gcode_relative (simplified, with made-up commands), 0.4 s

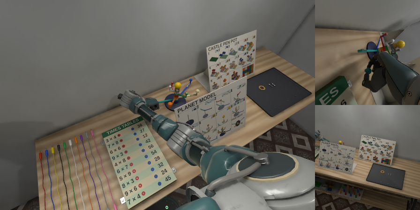R 561 -216 55, -30 -14 -94, 48 -88 -2, 8, tips 17 30 106, 18 61 108, 7 44 69, -10 41 61, -21 40 55. Base. Head -26 54. Camera 120 -35 790, 53 -25 -81, -44 -90 0

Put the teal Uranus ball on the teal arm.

G91 G1 X31.2 Y-4.3 Z18.6 A-4.6 B8.7 C11.9 S5.8
M100 (thumb) 0.3 0.1 0.9
